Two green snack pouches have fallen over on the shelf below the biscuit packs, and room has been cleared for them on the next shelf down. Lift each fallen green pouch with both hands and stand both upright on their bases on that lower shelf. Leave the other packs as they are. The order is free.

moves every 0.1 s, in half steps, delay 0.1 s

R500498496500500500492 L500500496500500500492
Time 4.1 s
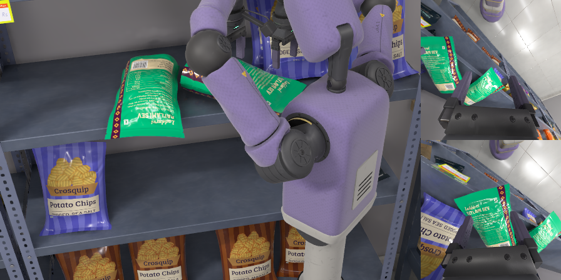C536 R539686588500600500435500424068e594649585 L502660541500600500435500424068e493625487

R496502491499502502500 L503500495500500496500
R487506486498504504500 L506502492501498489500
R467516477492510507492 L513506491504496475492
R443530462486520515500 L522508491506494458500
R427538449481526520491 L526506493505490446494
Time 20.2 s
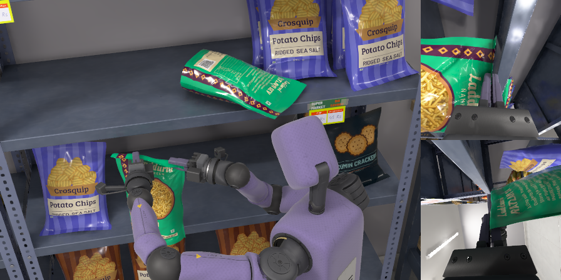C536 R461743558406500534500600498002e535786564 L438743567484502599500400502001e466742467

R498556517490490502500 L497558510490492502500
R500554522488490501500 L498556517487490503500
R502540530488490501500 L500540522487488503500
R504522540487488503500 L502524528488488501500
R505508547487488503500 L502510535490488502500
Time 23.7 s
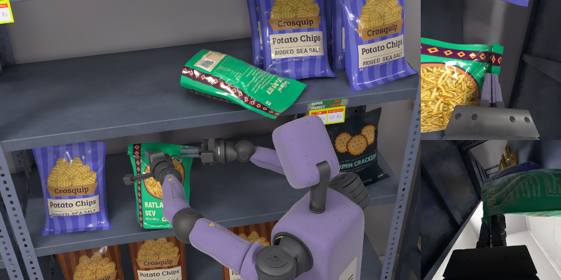C536 R465768603400503506502598480002e566782587 L440769605457517588498402518000e476753508

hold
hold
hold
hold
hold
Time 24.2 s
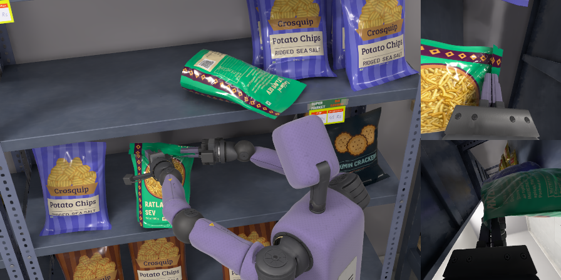C536 R465768603400503506502598480002e566782587 L440769605457517588498402518000e476753508

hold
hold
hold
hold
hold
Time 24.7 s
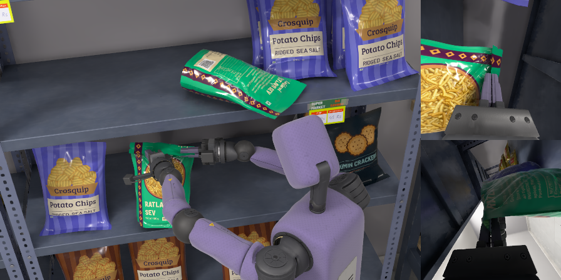C536 R465768603400503506502598480002e566782587 L440769605457517588498402518000e476753508

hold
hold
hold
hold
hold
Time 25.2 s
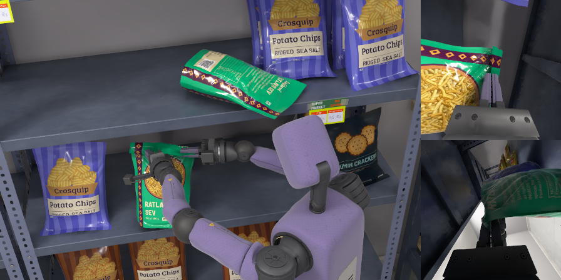C536 R465768603400503506502598480002e566782587 L440769605457517588498402518001e476753508

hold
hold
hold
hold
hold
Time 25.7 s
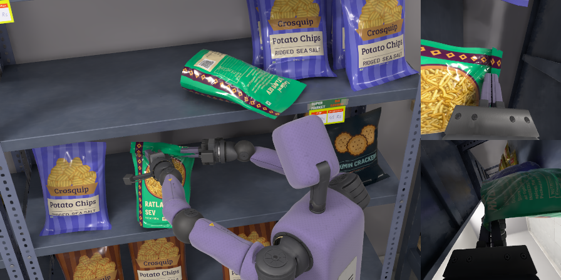C536 R465768603400503506502598480002e566782587 L440769605457517588498402518001e476753508

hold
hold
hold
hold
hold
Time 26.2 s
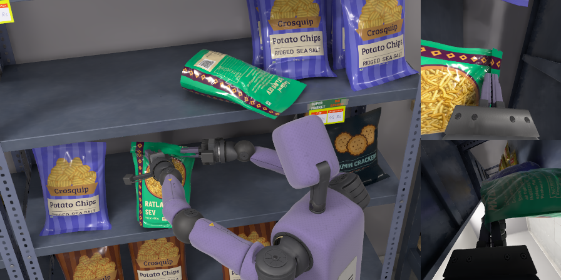C536 R465768603400503506502598480002e566782587 L440769605457517588498402518001e476753508

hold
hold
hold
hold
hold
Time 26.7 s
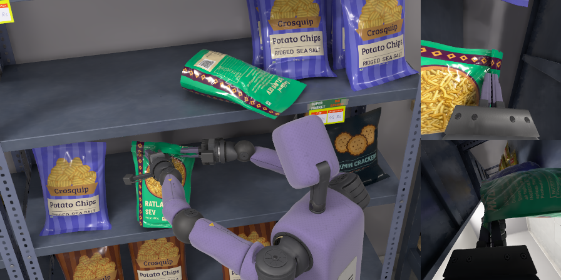C536 R465768603400503506502598480002e566782587 L440769605457517588498402518001e476753508

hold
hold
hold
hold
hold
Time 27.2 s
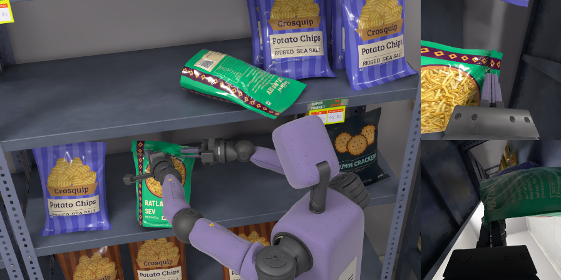C536 R465768603400503506502598480002e566782587 L440769605457517588498402518000e476753508

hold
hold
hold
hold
R503496486500494500500 L503498481
R505492478500488500500 L506494467
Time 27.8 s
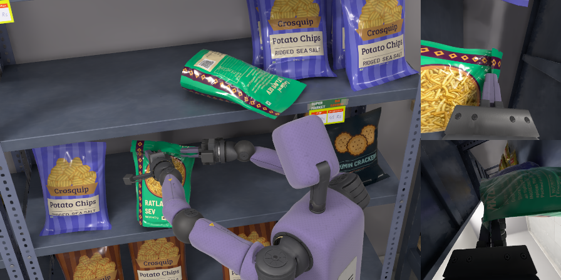C536 R465768602400503505502598480001e566782587 L440769604457518588498402519000e476753508

R505488469501482498500 L507490454e478482464
R506488462501478498500 L508488445e475478456
R507486461500476500500 L508486444e477486452
R507486463500478500500 L509486446e481494454
R506486470500482500500 L507490454
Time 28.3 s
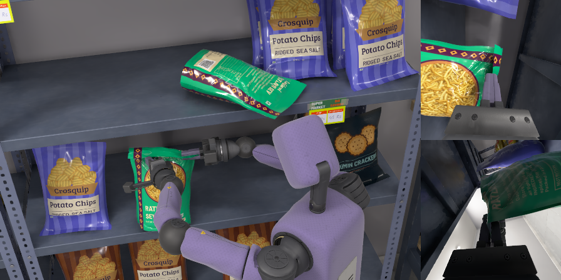C536 R466765594401504485506598481002e566780588 L442766590457517588498402518000e468749492

R505490478500486500500 L505492464
R505494487500492500500 L503496481
L502498492
hold
hold
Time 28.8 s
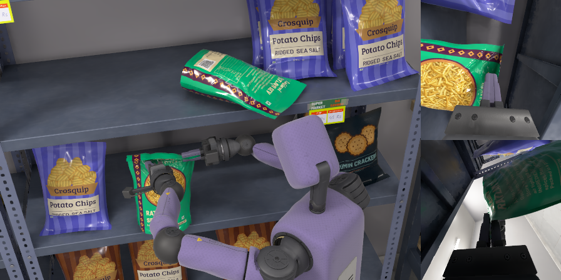C536 R467764591403504478508598482002e565780587 L442765586457517588498402518000e467748488

hold
R502498496
R500498496 L502500496
L500500496
hold
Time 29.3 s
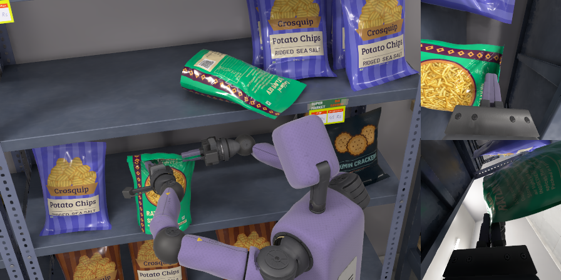C536 R466764591402504478508598482002e565780587 L442765586457517588498402518000e467748488

R503498495
hold
R502498496
hold
hold
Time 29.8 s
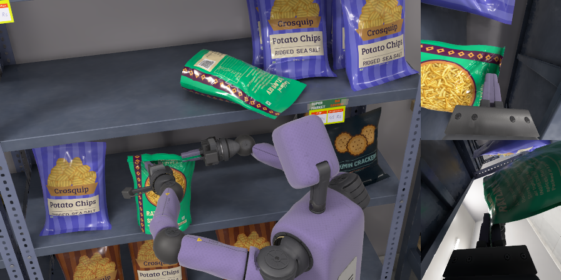C536 R466764591402504478508598482002e565780587 L442765586457517588498402518000e467748488

hold
hold
hold
hold
hold
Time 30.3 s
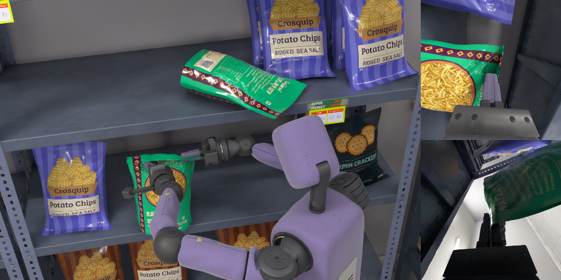C536 R466764591402504478508598482002e565780587 L442765586457517588498402518000e467748488

hold
hold
hold
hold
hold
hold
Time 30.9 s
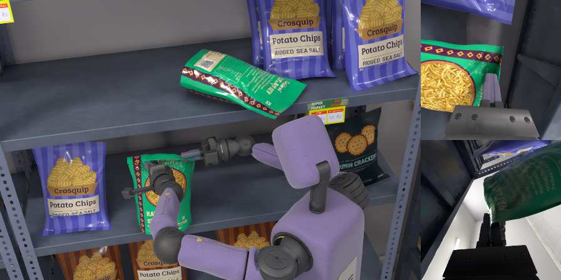C536 R466764591402504478508598482002e565780587 L442765586457517588498402518000e467748488

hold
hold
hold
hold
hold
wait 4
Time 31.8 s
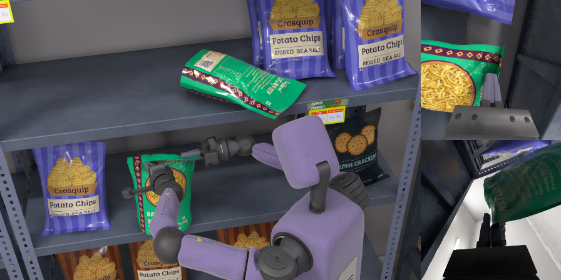C536 R466764591402504478508598482001e565780587 L442765586457517588498402518000e467748488

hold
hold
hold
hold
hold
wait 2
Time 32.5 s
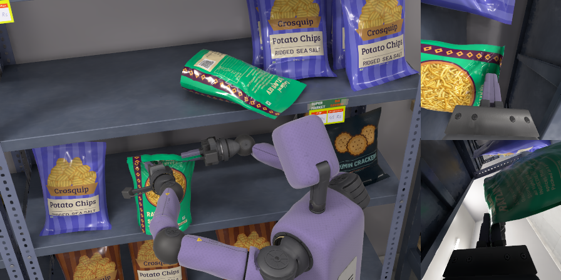C536 R466764591402504478508598482002e565780587 L442765586457517588498402518000e467748488

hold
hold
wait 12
L502498496500500500526
L499494488
L497488480
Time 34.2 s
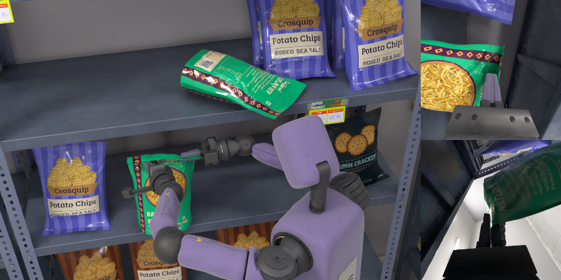C536 R466764591402504478508598482002e565780587 L441765585457518588498402519000e466748487

L493480483511500501500
L490478493521500504500
L485486508516500504500
L484494523
L483498538
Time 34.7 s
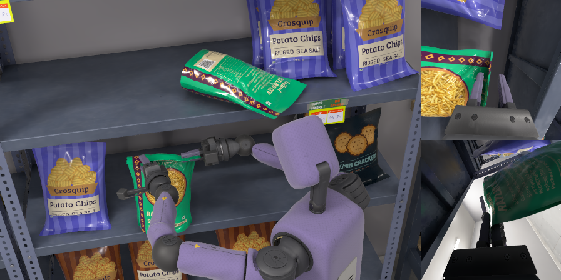C536 R466764591402504478508598482002e565780587 L438761585457508590500400509026e466752486

L481500546
L483502547
L485502539
L493500519
L501498503
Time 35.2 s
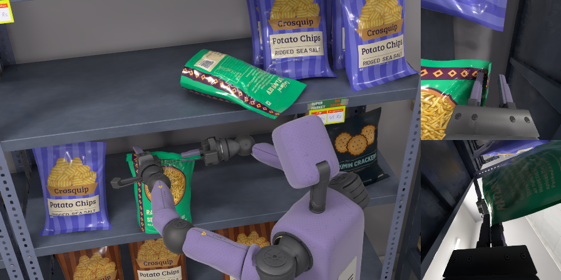C536 R466764591402504478508598482002e565780587 L432762597457508590500400509026e471753500

hold
L504498493500500500474
L503498495
hold
hold
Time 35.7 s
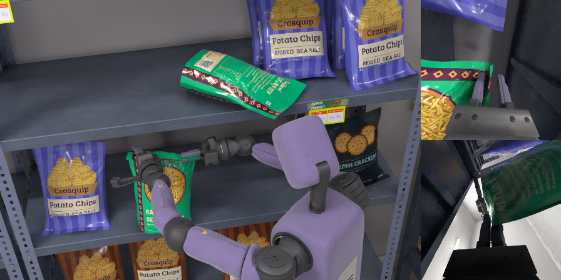C536 R466764591402504478508598482002e565780587 L432762598457508590500400509008e472753501

hold
hold
hold
hold
hold
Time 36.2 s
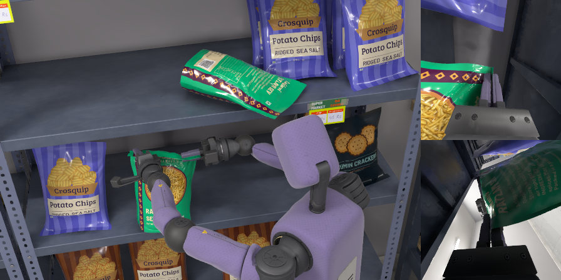C536 R466764591402504478508598482002e565780587 L432762598457508590500400509002e472753501

hold
L505498494
hold
hold
hold
